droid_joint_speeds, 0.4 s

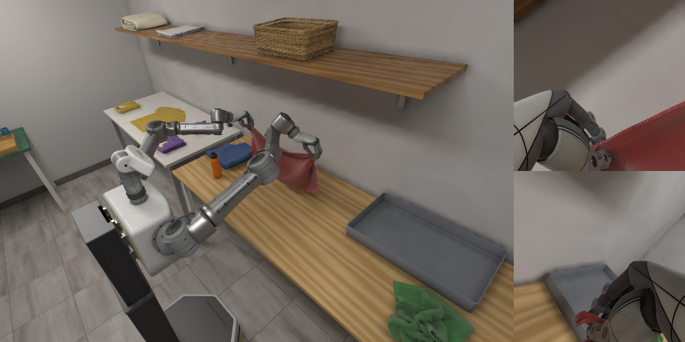R joints 104 28 -95 56 69 -98 106, 841 -184 353, 9 -18 -98, 45 -87 21, 3, tips 18 44 134, 26 63 136, 6 64 136, -11 56 132. L joints 83 69 -79 91 44 -37 64, 850 313 353, 47 -6 -88, -88 10 -47, 0, tips 18 -46 133, 24 -61 134, 5 -54 136, -11 -52 131. Torso joints 694. Base. Camera -89 -928 1131, 49 65 -58, 75 -66 -9

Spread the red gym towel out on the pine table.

[0.00, 0.00, 0.00, 0.00, 0.00, 0.00, 0.00, 1.00, 0.000, 0.000, 0.000, 0.000, 0.000, 0.000, 0.000, 0.000, 0.000, 0.000, 0.000, 0.000, 0.00, 0.00, 0.00, 0.00, 0.00, 0.00, 0.00, 1.00, 0.000, 0.000, 0.000, 0.000, 0.000, 0.000, 0.000, 0.000, 0.000, 0.000, 0.000, 0.000, 0.000, 0.000, 0.000, 0.000]
